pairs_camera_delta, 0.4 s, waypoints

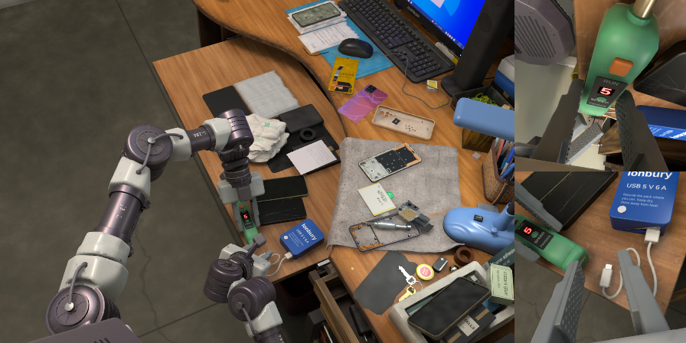R 11 197 1288, 37 -14 92, 88 38 -29, 36. L -21 147 1342, 18 93 32, 95 -25 20, 35. Camera 1833, 0 -61 -80

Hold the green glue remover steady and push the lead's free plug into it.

R: position x=+1 y=+9 z=+14 grip=-13 | L: position x=-1 y=-1 z=+2 rotation rx=+0.1 ry=+0.0 rz=+0.0 grip=-20
